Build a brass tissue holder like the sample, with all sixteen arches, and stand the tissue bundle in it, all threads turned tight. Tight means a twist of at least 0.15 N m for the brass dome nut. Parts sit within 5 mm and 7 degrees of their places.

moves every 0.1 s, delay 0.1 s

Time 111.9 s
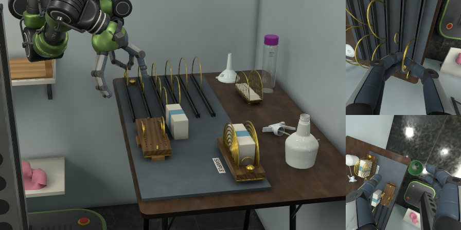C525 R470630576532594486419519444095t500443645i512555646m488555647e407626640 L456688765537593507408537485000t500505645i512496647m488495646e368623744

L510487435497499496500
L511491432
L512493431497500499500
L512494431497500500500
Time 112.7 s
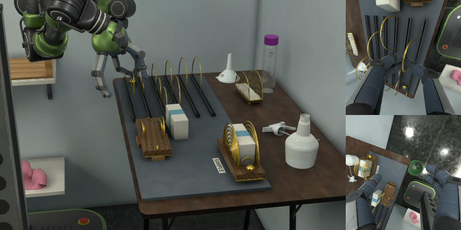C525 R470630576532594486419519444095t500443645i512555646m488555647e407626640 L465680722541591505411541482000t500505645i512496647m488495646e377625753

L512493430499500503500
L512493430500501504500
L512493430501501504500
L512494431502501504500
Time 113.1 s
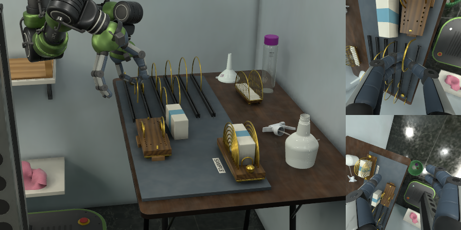C525 R470630576532594486419519444095t500443645i512555646m488555647e407626640 L469679700538592504409538482000t500505645i512496647m488495646e391625747

L512494431502501503500
L511498434501501503500
L510507440
L507519451
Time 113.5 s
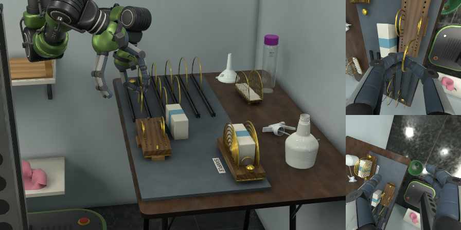C525 R470630576532594486419519444095t500443645i512555646m488555647e407626640 L474677677534594507408535484000t500505645i512496647m488495646e406623734

L505530465
L502534479
L500530490
L500521497
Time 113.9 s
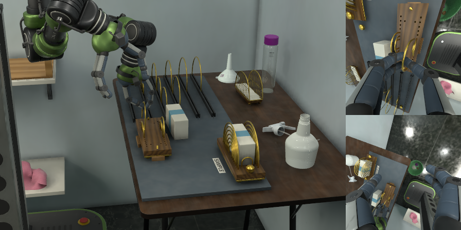C525 R470630575532594486419519444095t500443645i512555646m488555647e407626640 L477685664533594507407534484000t500505645i512496647m488495646e414619724

L499512500
hold
hold
hold
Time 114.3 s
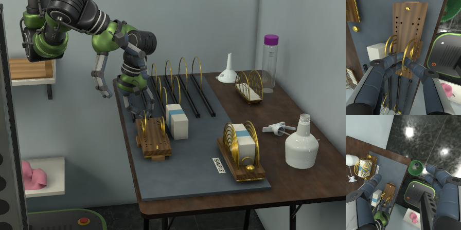C525 R470630576532594486419519444095t500443645i512555646m488555647e407626640 L477691663533594506407534484000t500505645i512496647m488495646e415618723

hold
hold
hold
hold
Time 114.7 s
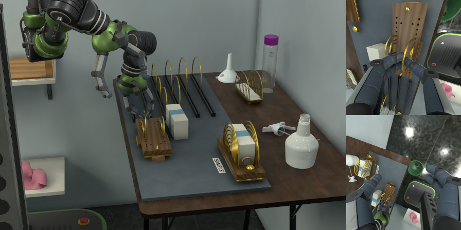C525 R470630576532594486419519444095t500443645i512555646m488555647e407626640 L477691663533594506407534484000t500505645i512496647m488495646e415618723

L498500501
L497500501
L497501501
L497503501
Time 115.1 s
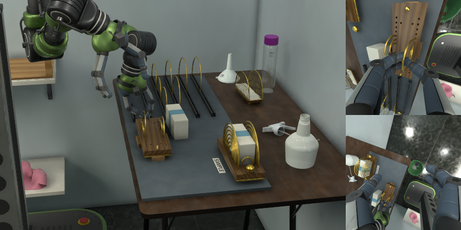C525 R470630576532594486419519444095t500443645i512555646m488555647e407626640 L477691663533594506407534484000t500505645i512496647m488495646e414618723

L498505501
L498507501
L499507500
hold
